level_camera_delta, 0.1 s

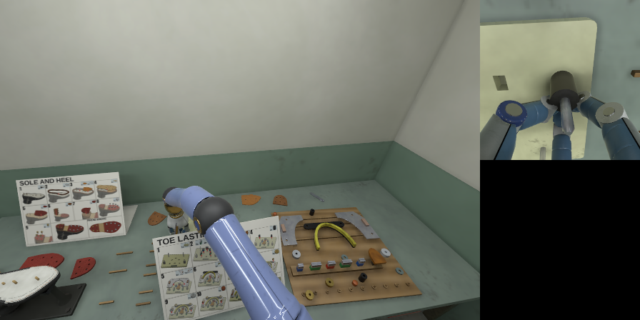R -271 771 549, -7 99 9, -93 -10 35, 0, tips 0 -2 145, 4 7 147, -6 6 147. Base. Camera 808, 0 56 83, 100 0 0

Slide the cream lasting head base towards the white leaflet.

R501499471496499498552t500529476i464475459m538476459 B500500500
